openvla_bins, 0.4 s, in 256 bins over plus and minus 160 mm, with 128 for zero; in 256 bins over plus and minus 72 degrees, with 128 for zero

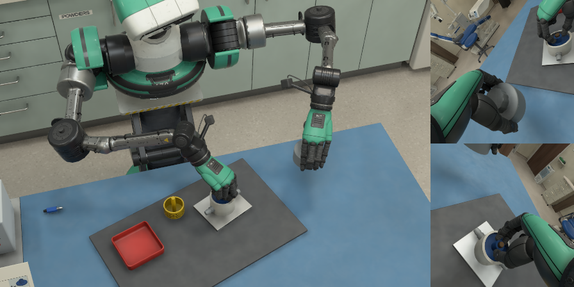R 20 136 1702, 2 67 74, 87 36 -35, 16, tips 15 30 124, 24 61 126, 6 61 125, -10 40 66, -21 39 60. L 256 28 1698, 0 68 74, 23 -72 66, 79, tips 15 1 125, 21 -97 127, 4 -89 126, -12 -92 122, -27 -93 108. Base. Camera 2294, -1 -67 -74

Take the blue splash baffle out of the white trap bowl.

128 126 126 128 128 128 0 128 135 127 127 125 127 128 126 127 128 128 125 128 128 125 128 128 128 128 128 128 170 128 128 128 128 128 128 128 128 128 128 128 128 128 128 128 128 128 128
